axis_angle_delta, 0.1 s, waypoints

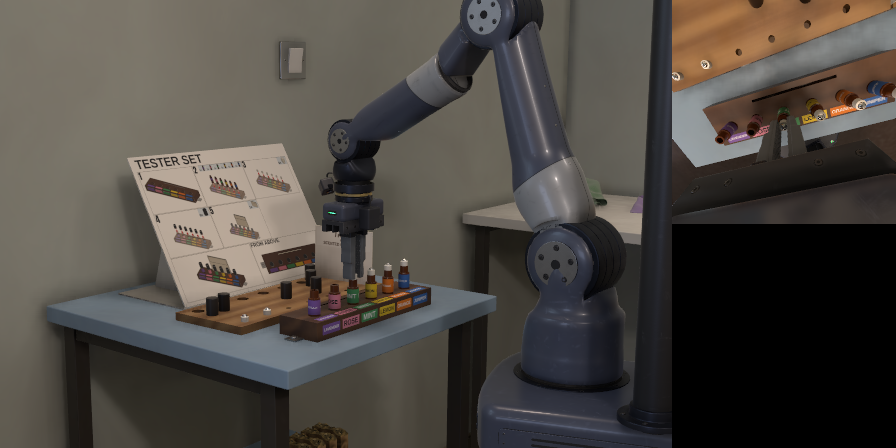R 443 -141 889, 0 0 -100, -33 -94 0, 12. Base. Camera -87 1387 1240, 34 -93 -16, -94 -35 0

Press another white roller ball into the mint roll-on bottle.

position: 0.0 0.0 -0.3; rotation: -0.28 0.50 0.82 0.3; gripper: 0.0
base: -0.1 -0.1 -0.1
